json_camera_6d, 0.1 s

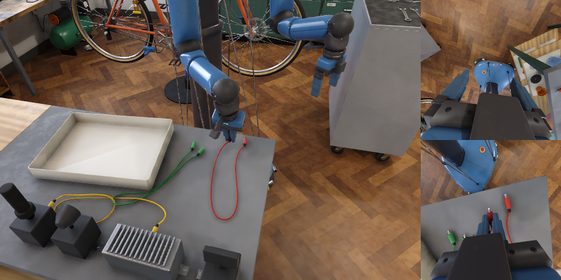R 69 -12 990, 12 55 83, 95 19 -26, 11. L 409 -189 1045, 4 73 68, -79 44 -43, 94. Base. Camera 1573, -4 -73 -68
{"right": {"position": [0.069, -0.012, 0.990], "rotation": [0.301, -0.814, 0.497, 0.946, 0.188, -0.265], "gripper": 0.011}, "left": {"position": [0.409, -0.189, 1.045], "rotation": [0.614, 0.521, -0.594, -0.788, 0.443, -0.426], "gripper": 0.094}, "base": [0.000, 0.000, 0.000]}

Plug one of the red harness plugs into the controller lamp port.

{"right": {"position": [0.048, -0.013, 0.955], "rotation": [0.495, -0.729, 0.474, 0.859, 0.326, -0.396], "gripper": 0.000}, "left": {"position": [0.409, -0.189, 1.045], "rotation": [0.614, 0.520, -0.594, -0.788, 0.443, -0.426], "gripper": 0.094}, "base": [0.000, 0.000, 0.000]}
